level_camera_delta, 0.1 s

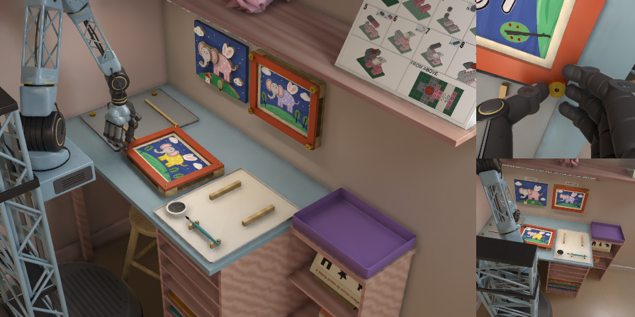R -446 1413 2112, 0 100 0, -60 0 -80, 20, tips 0 -21 175, 30 17 177, 0 23 178, -30 17 176. Base. Camera 1482, 0 58 82, 100 0 0

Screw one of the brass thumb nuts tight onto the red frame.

R499491499500498500489t500504499i500500500m500495498r500500500 B500500500
